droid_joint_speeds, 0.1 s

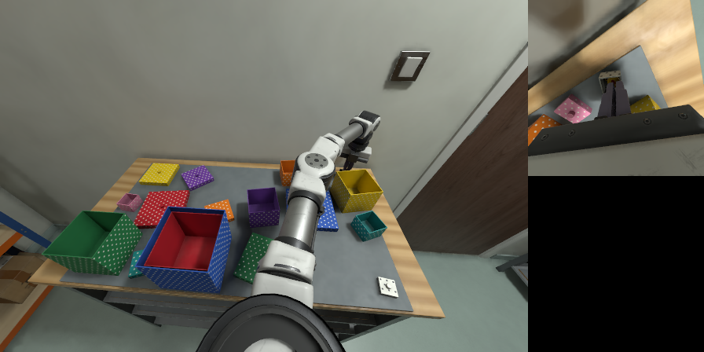R joints 8 91 93 35 88 90 -24, 877 -298 48, -1 2 -100, -32 -95 -2, 3. Torso joints 611. Base. Camera 252 6 587, 72 6 -69, 8 -100 0

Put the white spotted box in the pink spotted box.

[-0.09, 0.00, -0.05, 0.00, -0.04, -0.02, 0.55, 0.94, 0.000, 0.000, 0.000, 0.00]
